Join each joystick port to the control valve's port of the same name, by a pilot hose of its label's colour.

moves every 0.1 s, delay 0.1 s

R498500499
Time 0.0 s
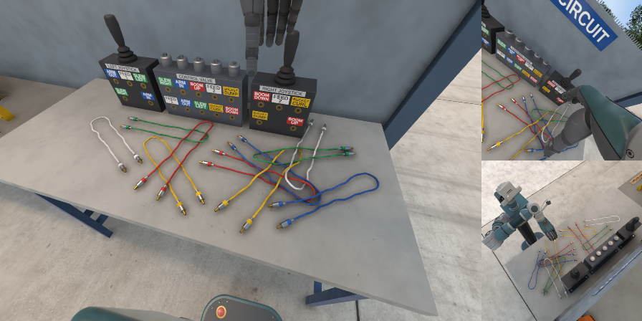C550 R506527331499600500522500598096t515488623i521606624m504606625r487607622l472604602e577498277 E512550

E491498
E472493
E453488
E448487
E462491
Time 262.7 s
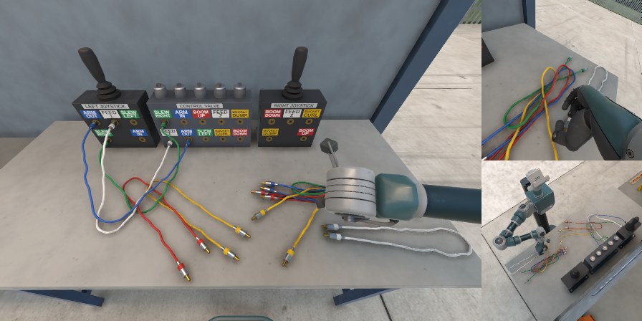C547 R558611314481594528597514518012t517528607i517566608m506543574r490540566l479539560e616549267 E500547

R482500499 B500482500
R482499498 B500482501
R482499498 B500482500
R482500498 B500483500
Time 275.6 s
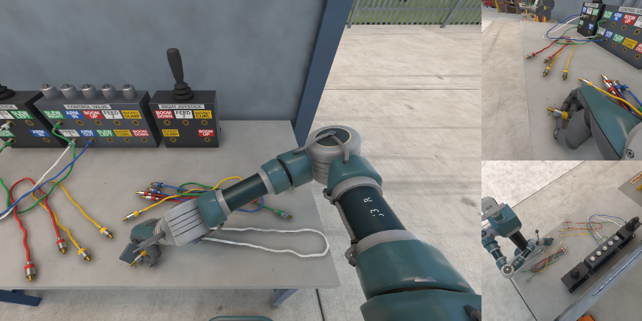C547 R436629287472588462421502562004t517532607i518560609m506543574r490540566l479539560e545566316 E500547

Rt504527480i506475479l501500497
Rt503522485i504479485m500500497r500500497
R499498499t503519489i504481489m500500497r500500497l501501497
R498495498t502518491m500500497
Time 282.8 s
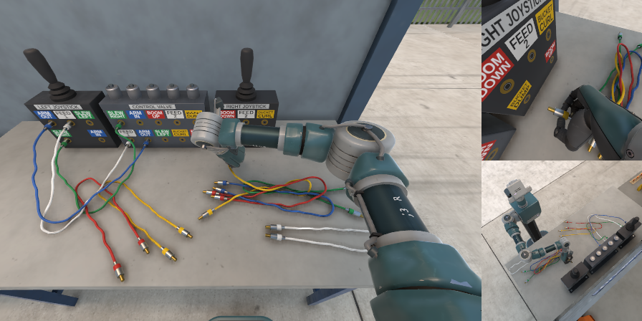C547 R486618368465582544593537505002t517534605i519558606m506545563r490544556l478542551e554563315 E500547

R499504513t503524485i505477484m500500499
R499501506t503520489i504479487m500501498r500501498l500501499
Rt503516492i503482490
Rt503513494i502485492
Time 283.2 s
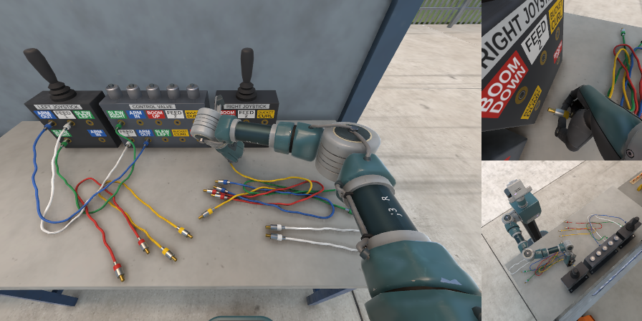C547 R486620375467582546593537501001t516536605i519558608m506545562r490544555l478542550e550564315 E500547

Ri502485491m500500501r500499500l500499500
hold
hold
R499502502498503500500
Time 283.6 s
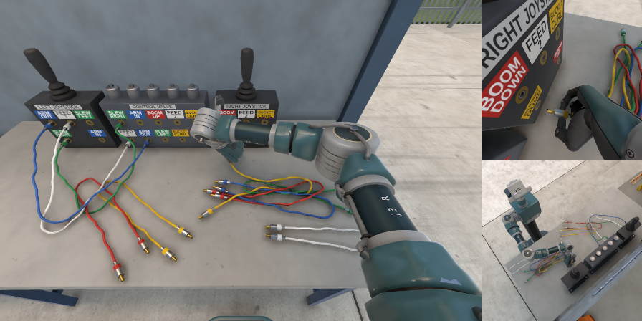C547 R486620375467582547593537501002t516535605i521558609m506546562r490543555l477542550e550564315 E500547

R499503506497506500500
R498504508496507500500
R498503507496507500500m500499501r500500501l501500501
R499502506
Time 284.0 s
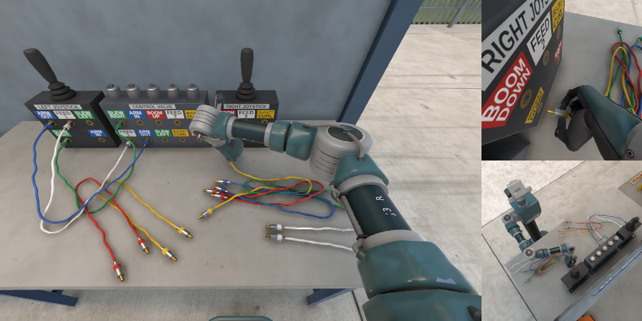C547 R486621377470584546593537493002t516535605i521558609m506546562r490543555l477542550e546564316 E500547

R499501506499502500500
R500500506
R499499505
R499499504
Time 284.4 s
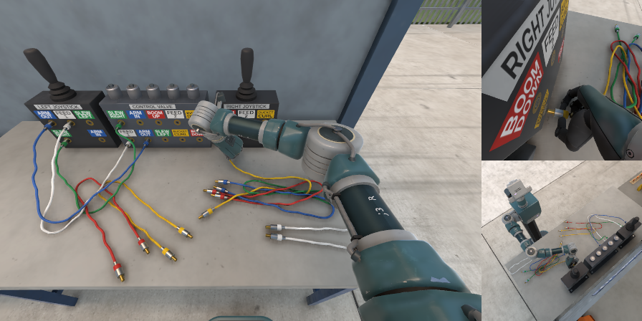C547 R486622380472585544592537488001t516535605i521558609m506545563r490543556l478542551e543565316 E500547

R499499503
hold
Rt504516492i501482489
Rt505519490i502479486
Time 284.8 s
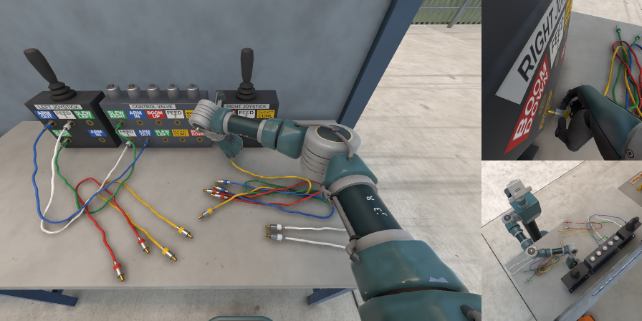C547 R486622381472585544592537488001t515535605i521558609m506545563r490543556l478542551e542564316 E500547

Rt505522487i503477483
hold
R499499499t504517491i504481488m500501499r500501499l500500499
Rt503513494i503485491
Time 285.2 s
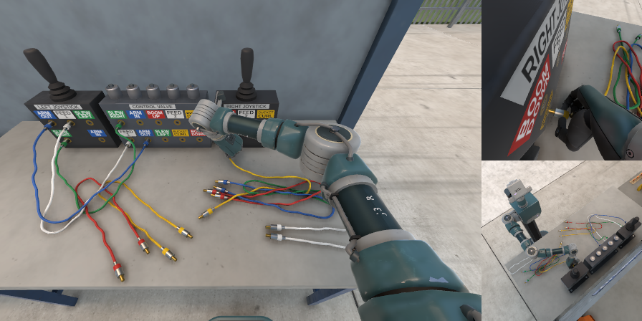C547 R486622382472585545592537488001t516536604i518558608m506545563r490543556l478542551e542564316 E500547

R499499500m500500499r500500499
R499499501l501500501
Rt504514493i504483490m500499501
Rt504517491i504481487
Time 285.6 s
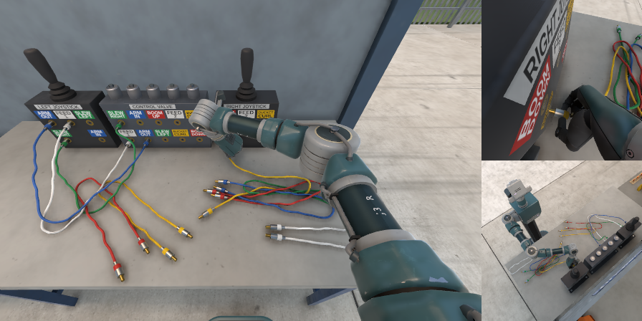C547 R486622382472585545592537488002t515535605i518559609m506545562r490544555l478542550e542564316 E500547

Rt505520489i505478485
Rt505523486i506476482
Rt506526483i507473478
R499499497t506527482i507472477
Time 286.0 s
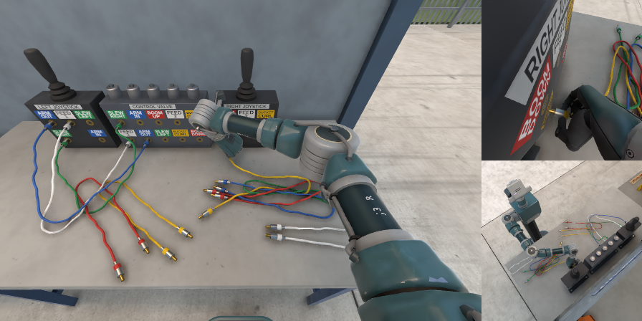C547 R486622382472585545592537488001t516536604i518558609m506545563r490543555l478542551e542564316 E500547

R500499493
R500499490t506526483i507473478
R500500489t505522487i506475482m500501499
R499500492t505518490i505478485m500501498r499501498l500501499
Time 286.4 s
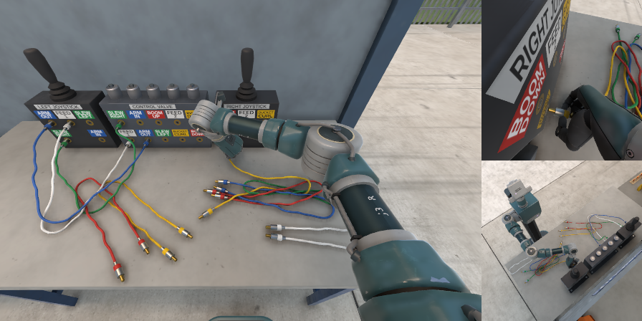C547 R486622380472585545592537488000t516537604i518559609m506545563r490543555l478542551e543564316 E500547

Rt504514493i504482489
Rt503512494i503484490r500500499
Rm500500501
hold
